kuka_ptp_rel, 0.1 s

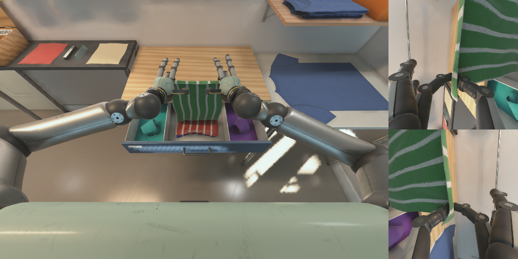R joints 43 48 -61 128 -3 -64 73, 622 -105 1046, 91 21 -36, 36 1 93, 0, tips 0 -8 142, 23 78 145, 0 4 143, -23 87 141. L joints 56 48 -75 127 -1 -66 82, 621 88 1043, 91 -20 -36, -37 0 -93, 0, tips 0 8 142, 23 -78 145, 0 -5 144, -23 -78 145. Torso joints 737. Base. Head 0 57. Camera 124 0 1450, 54 0 -84, 0 -100 0

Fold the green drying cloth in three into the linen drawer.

R: PTP_REL {A1 0.59, A2 -0.50, A3 0.44, A4 -0.90, A5 -0.08, A6 0.52, A7 -0.40}
L: PTP_REL {A1 0.56, A2 -0.38, A3 0.30, A4 -0.92, A5 0.23, A6 0.58, A7 -0.53}
